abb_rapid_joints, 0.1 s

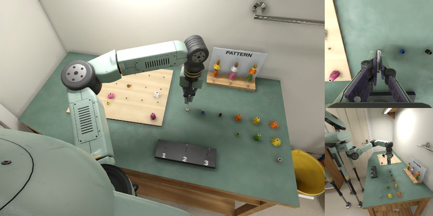R joints -38 104 83 104 75 93 113, 693 -131 87, 0 0 -100, 0 -100 0, 5. Torso joints 574. Base. Camera 178 -151 738, 56 15 -82, 22 -97 -2
MoveAbsJ [-38.0,103.6,82.9,103.9,75.1,93.2,112.7], vmax, fine, tool0;
g_MoveTo 5.0;
Set_torso [574.5];
Set_base [0.0,0.0,0.0];

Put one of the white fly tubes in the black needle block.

MoveAbsJ [-38.0,103.8,82.7,103.7,74.8,93.5,112.7], vmax, fine, tool0;
g_MoveTo 0.0;
Set_base [0.1,0.0,0.0];
